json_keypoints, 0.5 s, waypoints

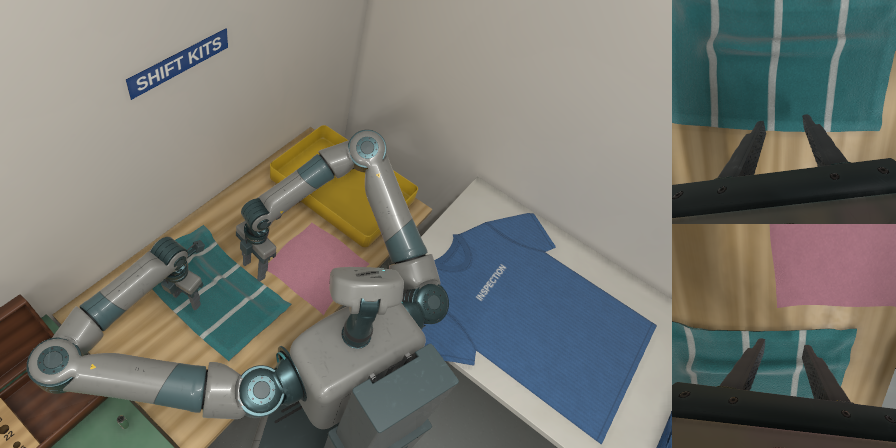R 473 57 877, -2 6 -100, -98 -20 1, 60. L 471 273 881, 3 -7 -100, -89 -46 0, 60. Base. Camera -284 413 2253, 46 -39 -80, -52 -85 11
{"right": {"points": [475.8, 49.3, 996.2, 512.6, 65.0, 876.2, 433.9, 49.0, 876.8]}, "left": {"points": [466.8, 280.9, 1000.8, 435.0, 254.5, 881.2, 506.1, 291.4, 881.0]}, "base": [0.0, 0.0, 0.000]}

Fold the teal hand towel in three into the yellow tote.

{"right": {"points": [489.7, 52.4, 986.9, 524.5, 75.4, 867.5, 447.5, 52.6, 867.6]}, "left": {"points": [425.9, 268.0, 985.6, 390.9, 244.1, 866.4, 467.6, 267.1, 866.2]}}
